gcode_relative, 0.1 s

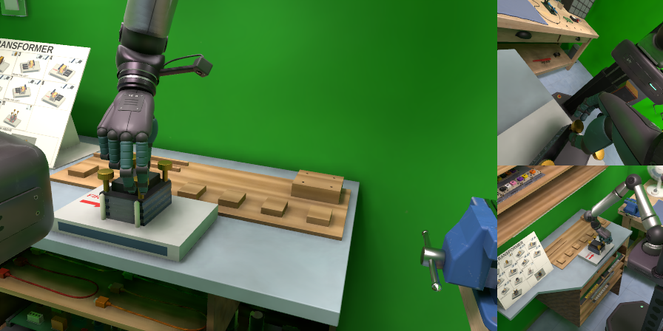R 407 -1 109, 0 0 -100, -94 -35 0, 31, tips 15 24 125, 24 69 126, 7 69 125, -10 41 66, -22 39 59. Base. Camera -103 -341 361, 89 29 -34, 33 -94 6

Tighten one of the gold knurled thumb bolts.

G91 G1 X0.0 Y0.0 Z0.0 A0.0 B0.0 C0.0 S30.8
